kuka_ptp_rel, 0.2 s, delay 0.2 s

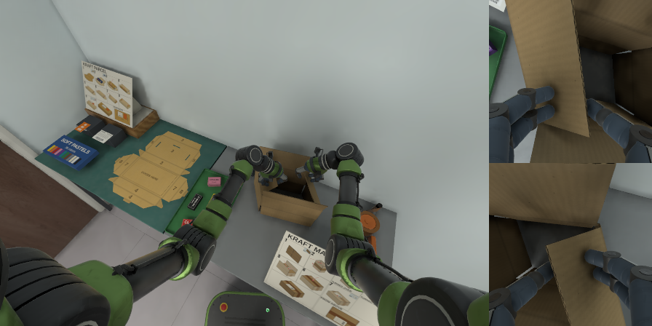R joints 13 21 77 50 -96 81, 624 -238 240, 18 14 -97, -2 -99 -15, 36, tips 0 -24 145, 12 24 146, -12 33 147. L joints -23 22 74 45 -74 102, 589 -94 239, 15 -17 -98, -8 -98 16, 32, tips 0 23 144, 12 -27 146, -12 -25 146. Torso joints 835. Base. Camera 107 3 1032, 59 3 -81, 5 -100 0

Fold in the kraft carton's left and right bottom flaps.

R: PTP_REL {A1 0.62, A2 -0.21, A3 1.49, A4 -0.69, A5 -1.92, A6 0.72}
R: GRIP(39.3)
R: SET_middle({middle_x 0.0, middle_y -1.4, middle_z 0.2})
L: PTP_REL {A1 0.86, A2 1.25, A3 -0.84, A4 -0.36, A5 -1.85, A6 0.04}
L: GRIP(40.5)
